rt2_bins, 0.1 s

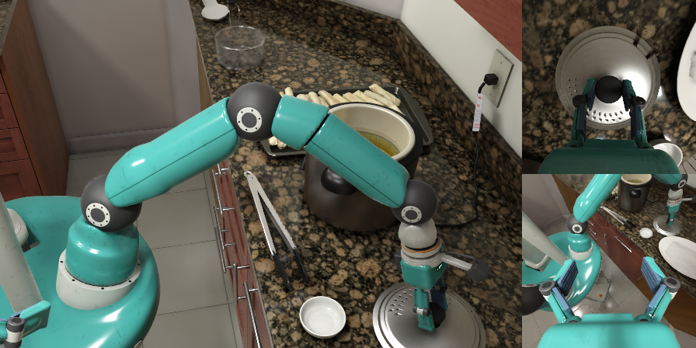R 340 -52 391, -31 80 -52, 93 36 0, 96. L 568 519 48, 36 5 -93, 14 -99 0, 41. Camera 770 -96 866, -55 51 -66, 68 74 2

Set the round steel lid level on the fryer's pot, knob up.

0 128 128 128 128 128 128 0 128 128 134 128 128 128 171
